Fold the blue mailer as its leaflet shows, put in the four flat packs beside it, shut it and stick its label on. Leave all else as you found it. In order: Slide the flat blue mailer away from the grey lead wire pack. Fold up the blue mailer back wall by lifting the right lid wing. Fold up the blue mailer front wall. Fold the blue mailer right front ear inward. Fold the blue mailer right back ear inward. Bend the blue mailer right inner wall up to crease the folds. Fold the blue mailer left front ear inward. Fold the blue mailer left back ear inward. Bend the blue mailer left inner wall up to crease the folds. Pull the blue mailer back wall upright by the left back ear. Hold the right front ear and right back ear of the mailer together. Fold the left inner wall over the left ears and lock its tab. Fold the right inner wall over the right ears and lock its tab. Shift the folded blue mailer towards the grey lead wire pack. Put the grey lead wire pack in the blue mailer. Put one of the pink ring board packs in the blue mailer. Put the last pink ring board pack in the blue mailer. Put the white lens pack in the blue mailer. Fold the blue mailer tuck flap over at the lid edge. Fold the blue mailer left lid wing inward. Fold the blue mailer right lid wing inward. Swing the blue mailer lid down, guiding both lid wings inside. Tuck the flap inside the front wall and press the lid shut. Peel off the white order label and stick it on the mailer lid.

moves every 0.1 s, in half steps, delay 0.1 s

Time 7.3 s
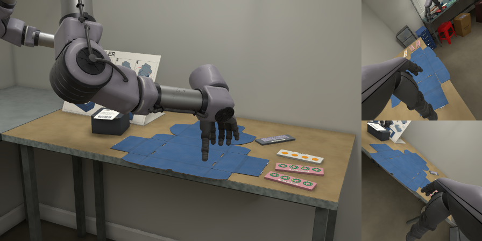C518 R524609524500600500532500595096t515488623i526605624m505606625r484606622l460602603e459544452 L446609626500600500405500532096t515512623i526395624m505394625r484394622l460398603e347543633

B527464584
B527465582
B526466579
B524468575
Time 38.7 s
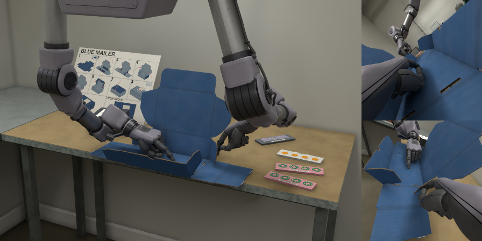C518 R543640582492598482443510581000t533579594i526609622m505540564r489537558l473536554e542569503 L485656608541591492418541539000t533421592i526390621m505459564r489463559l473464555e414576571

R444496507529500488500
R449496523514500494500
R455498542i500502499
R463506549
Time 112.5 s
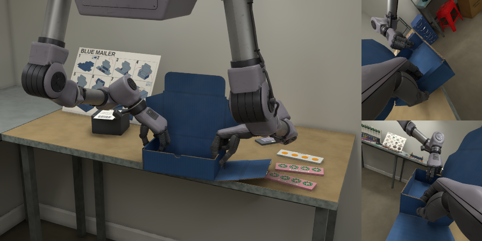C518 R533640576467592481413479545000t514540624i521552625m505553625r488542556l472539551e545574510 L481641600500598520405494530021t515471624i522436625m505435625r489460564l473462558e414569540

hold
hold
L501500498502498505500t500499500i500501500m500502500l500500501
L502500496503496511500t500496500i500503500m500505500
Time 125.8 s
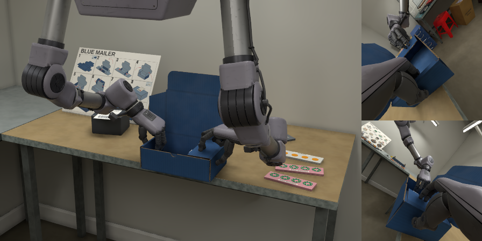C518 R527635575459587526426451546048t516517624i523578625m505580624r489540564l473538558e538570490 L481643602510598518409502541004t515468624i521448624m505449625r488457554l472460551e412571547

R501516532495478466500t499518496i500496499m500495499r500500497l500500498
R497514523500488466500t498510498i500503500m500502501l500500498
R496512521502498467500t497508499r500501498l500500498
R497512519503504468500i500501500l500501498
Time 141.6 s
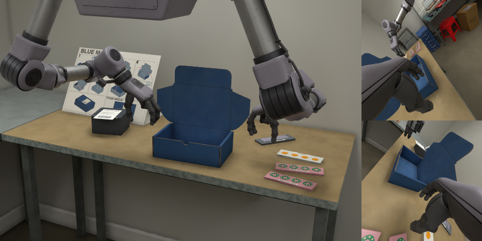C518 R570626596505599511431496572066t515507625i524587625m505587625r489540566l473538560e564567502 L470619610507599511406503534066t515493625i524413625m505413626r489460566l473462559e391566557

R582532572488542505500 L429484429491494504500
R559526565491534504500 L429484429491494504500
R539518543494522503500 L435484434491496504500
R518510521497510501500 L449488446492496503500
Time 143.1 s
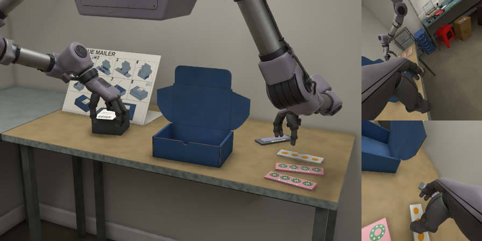C518 R592633611500600500462500593066t515507625i524587625m505587625r489540566l473538560e569567521 L446613585501600500404501528066t515493625i524413625m505413626r489460566l473462559e362540552

B526509503
B541515505
B551519506
L500500504 B554520507
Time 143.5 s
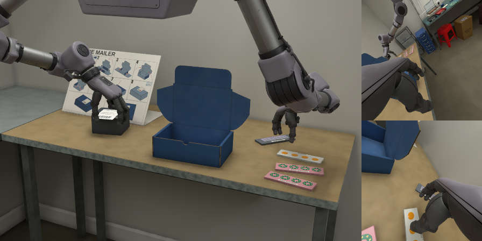C518 R592633617500600500462500592066t515507625i524587625m505587625r489540566l473538560e570567531 L446613591501600500404501527066t515493625i524413625m505413626r489460566l473462559e363540561

B553519506
B546516505
B535512504
B519507503
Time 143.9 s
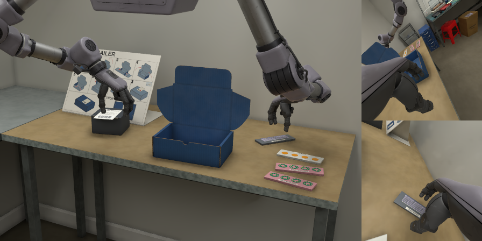C518 R593633644500600500460500592066t515507625i524587625m505587625r489540566l473538560e573567556 L447613615501600500403501525066t515493625i524413625m505413626r489460566l473462559e365540582

R498504490
hold
hold
hold
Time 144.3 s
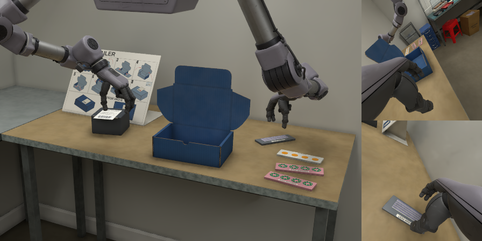C518 R593633652500600500459500591066t515507625i524587625m505587625r489540566l473538560e573567561 L448613622501600500403501525066t515493625i524413625m505413626r489460566l473462559e365540586

hold
hold
hold
hold
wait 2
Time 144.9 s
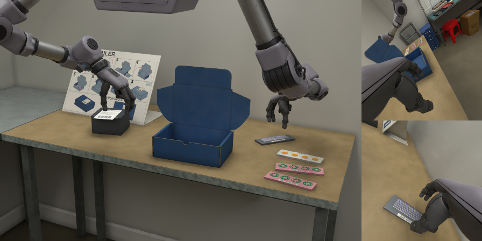C518 R593633651500600500460500591066t515507625i524587625m505587625r489540566l473538560e573567561 L448613622501600500403501525066t515493625i524413625m505413626r489460566l473462559e365540586

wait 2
R496514500
R494530499
R491542500
R493548501
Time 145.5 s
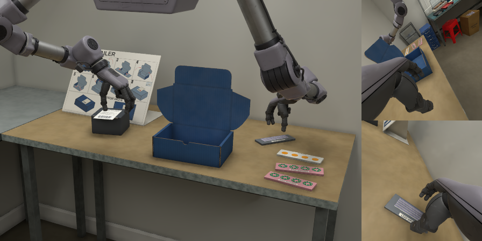C518 R592637651500600500460500591066t515507625i524587625m505587625r489540566l473538560e572568562 L448613622501600500403501525066t515493625i524413625m505413626r489460566l473462559e365540586

R496550500500500500500
R497548501
R500536500
R500522500
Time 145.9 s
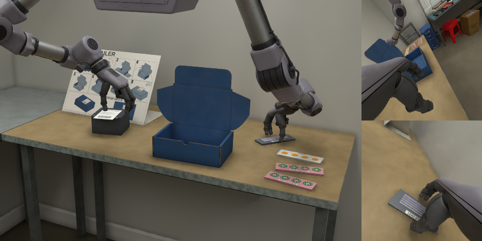C518 R591646652500600500459500591066t515507625i524587625m505587625r489540566l473538560e570569566 L448613622501600500403501525066t515493625i524413625m505413626r489460566l473462559e365540586

hold
R500504500
hold
Rt500503500i500496501m500497501
Rt500507500i499492501m500493501
Rt500511500i499489500m500490500
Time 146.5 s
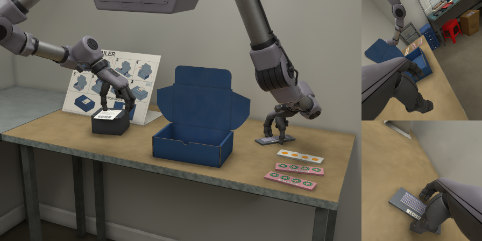C518 R591649652500600500459500591065t515507625i524586626m505586625r489540566l473538560e569569568 L448613622501600500403501525066t515493625i524413625m505413626r489460566l473462559e365540586

Rt500511500i499489500m500488500
Rt500502500i500500499m500498500
Rt500509499i500497499m500498499r500500498l500500499
Rt501514498i500494499m500497499r500500497l500500497
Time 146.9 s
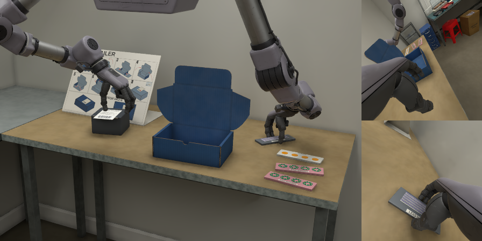C518 R591649652500600500460500591050t515513625i523578625m505577625r489540566l473538560e569569568 L448613622501600500403501525066t515493625i524413625m505413626r489460566l473462559e365540586

Rt501516498i499493500m500494499
Rt501516498i499493500m500494499r500500497
Ri499492499m500493499r500500497l500500498
Rt501515498l500500498
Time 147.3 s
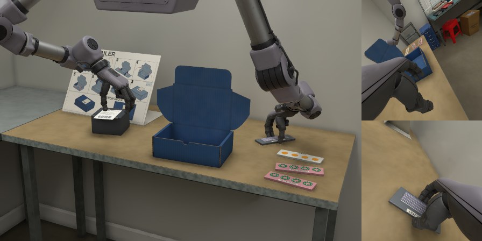C518 R591649652500600500460500591046t515516624i523576625m505576625r489540562l473538557e569569568 L448613622501600500403501525066t515493625i524413625m505413626r489460566l473462559e365540586

Rr500500497l500500498
Rt501516498l500500498
R498494499r500501497l500501498
R498478499500502500500
R502450492500504500500r500501498l500501498
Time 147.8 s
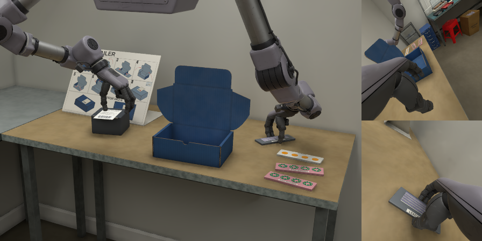C518 R591648652500600500460500591045t515516624i523576625m505576625r489540559l473538554e569569567 L448613622501600500403501525066t515493625i524413625m505413626r489460566l473462559e365540586

R508422480500508500500
R514418456500510500500
R520436427500512500500r500501499l500501499
R524458407499512502500
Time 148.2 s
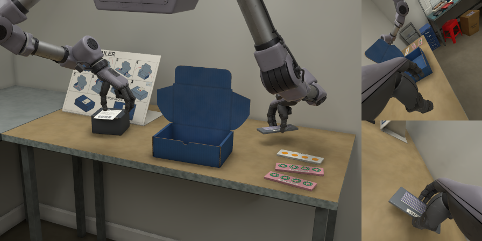C518 R593635648501600500464500593045t515516624i523576625m505576625r488541557l473539552e572567556 L448613622501600500403501525066t515493625i524413625m505413626r489460566l473462559e365540586

R526468398499512502500
R527472406499512502500
R523478422500512500500
R514486447500510500500
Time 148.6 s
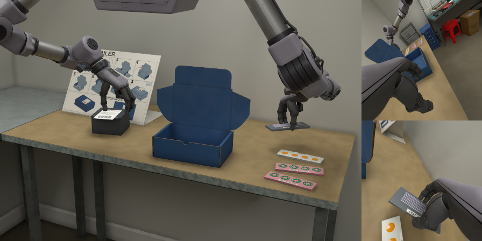C518 R597627628500600500472500596045t515516624i523576625m505576625r488542556l472540551e580558535 L448613622501600500403501525066t515493625i524413625m505413626r489460566l473462559e365540586

R506494476
R500500496
hold
hold
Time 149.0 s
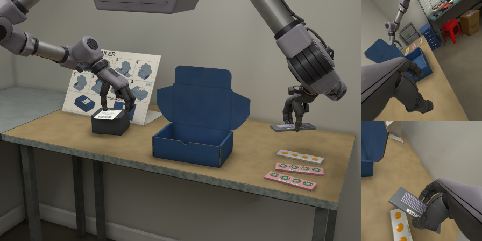C518 R599625621500600500477500597045t515516624i523576625m505576625r488542556l472540551e583553528 L448613622501600500403501525066t515493625i524413625m505413626r489460566l473462559e365540586

hold
B499501499
B498507491
B497518476
B496531457
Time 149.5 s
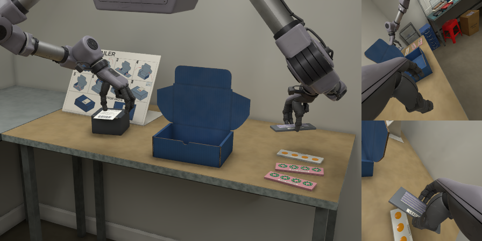C518 R599625621500600500477500597045t515516624i523576625m505576625r488542556l472540551e581553527 L448613622501600500403501525066t515493625i524413625m505413626r489460566l473462559e364540587

R495502502 B494542443
B494548435
B493552430
B494550432
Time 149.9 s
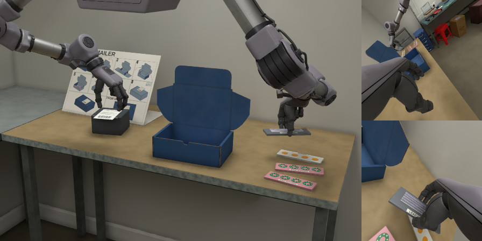C518 R589625607500600500492500600045t515516624i523576625m505576625r488542556l472540551e559553517 L440613631501600500408501539066t515493625i524413625m505413626r489460566l473462559e353540608

B494545439
B496536451
B497524468
B499510486
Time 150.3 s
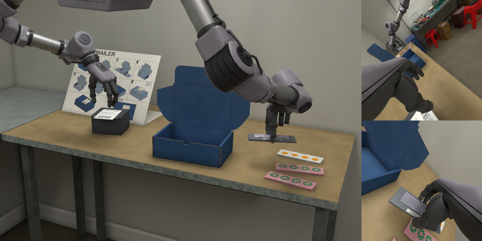C518 R575626594500600500509500600045t515516624i523576625m505576625r488542556l472540551e529553510 L432613643501600499416501555066t515493625i524413625m505413626r489460566l473462559e343540636

hold
hold
hold
hold
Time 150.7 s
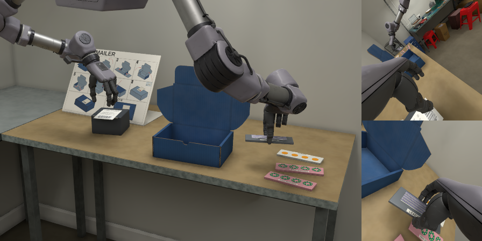C518 R574625592500600500512500599045t515516624i523576625m505576625r488542556l472540551e525553510 L432613645501600499418501557066t515493625i524413625m505413626r489460566l473462559e342540640

hold
hold
R477500510
R450498519
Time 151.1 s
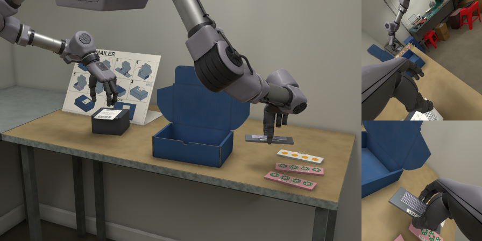C518 R574625592500600500512500599045t515516624i523576625m505576625r488542556l472540551e526553510 L432613645501600499418501557066t515493625i524413625m505413626r489460566l473462559e342540640

R422498529
R410498534
R403498539
R400498540
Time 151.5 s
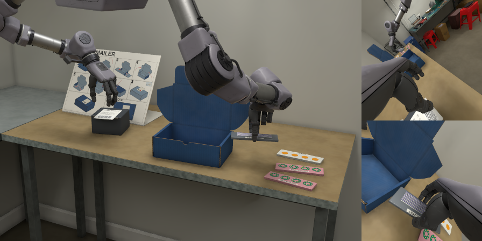C518 R560625597500600499512501599045t515516624i523576625m505576625r488542556l472540551e519555509 L432613645501600499418501557066t515493625i524413625m505413626r489460566l473462559e342540640

R401498538
R401496538
R401496538
R401500538
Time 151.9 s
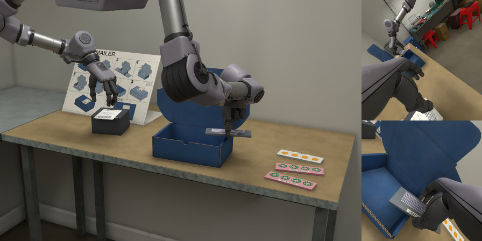C518 R540625605501600499512500599045t515516624i523576625m505576625r488542556l472540551e504561511 L432613645501600499418501557066t515493625i524413625m505413626r489460566l473462559e342540640

R406512537
R414528534
R440560525502498501500
R468584513
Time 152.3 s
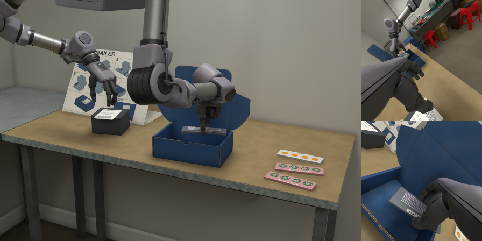C518 R520627613500600499512501599045t515516624i523576625m505576625r488542556l472540551e483566519 L431613645501600499418501557066t515493625i524413625m505413626r489460566l473462559e342540640

R492584503t502515498m500493498r500501500
R500568500
R500546500
R500528500
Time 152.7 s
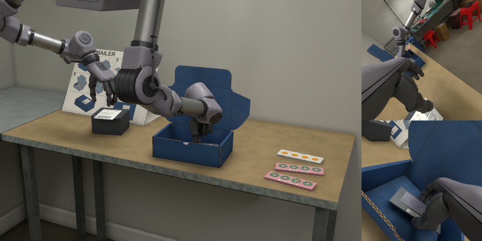C518 R516643615500600500511500599045t515516624i523576625m505576625r488543556l472540551e477569526 L432613645501600499418501557066t515493625i524413625m505413626r489460566l473462559e342540640

R500516500
R501510498t501512499i500494500m500495499
R500506500t500504500i500498500m500498500
Rt500499500i500501500m500501500
